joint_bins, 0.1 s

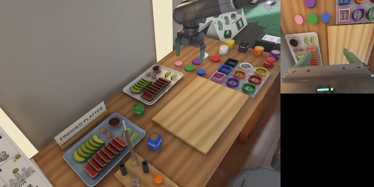R joints 2 41 71 0 68 91, 617 -81 179, 0 0 -100, -100 4 0, 110. Torso joints 465. Base. Camera 245 641 693, 53 -52 -67, -77 -63 -12

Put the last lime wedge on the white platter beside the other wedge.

done
